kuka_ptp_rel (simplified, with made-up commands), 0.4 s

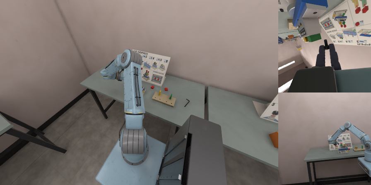R joints -115 -53 -137 97 -134 128 -77, 365 -453 157, -65 -64 -41, 69 -72 3, 12. Torso joints 556. Camera -24 113 684, 31 -61 -73, -89 -45 0

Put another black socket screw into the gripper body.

PTP_REL {A1 -1.54, A2 -3.65, A3 -2.66, A4 0.17, A5 -1.78, A6 -0.10, A7 2.61}
GRIP(0.0)
